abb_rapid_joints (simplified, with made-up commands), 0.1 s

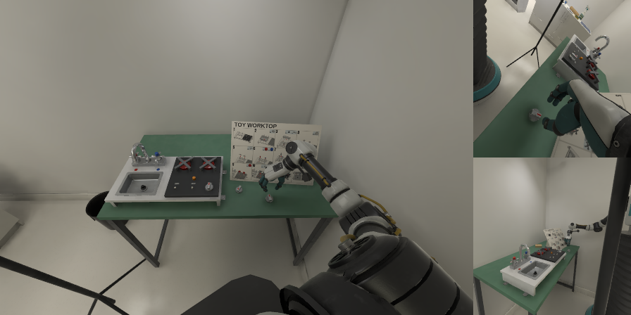R joints 9 46 83 80 -81 -70, 410 -424 888, 0 0 -100, 44 90 0, 33, tips 15 23 124, 24 71 125, 6 71 125, -10 40 66, -21 39 59. Torso joints 445. Base. Head -30 44. Camera 62 -48 1551, 62 -36 -70, -50 -87 0
MoveAbsJ [9.5,46.4,83.0,80.2,-81.0,-70.4], v10, fine, tool0;
g_MoveTo 33.3;
Set_thumb [15.3,22.7,124.1];
Set_index [23.6,70.8,124.9];
Set_middle [5.9,71.2,125.4];
Set_ring [-9.9,40.2,65.9];
Set_little [-21.4,39.0,59.4];
Set_torso [444.8];
Set_base [0.0,0.0,0.0];
Set_head [-30.1,44.0];

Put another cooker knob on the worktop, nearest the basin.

MoveAbsJ [12.9,43.5,77.6,78.6,-86.7,-79.8], v300, fine, tool0;
g_MoveTo 33.6;
Set_thumb [15.4,22.0,124.9];
Set_index [23.6,70.9,124.9];
Set_middle [5.9,71.1,125.4];
Set_ring [-9.9,40.2,65.4];
Set_little [-21.2,39.0,59.5];
Set_head [-29.9,44.0];
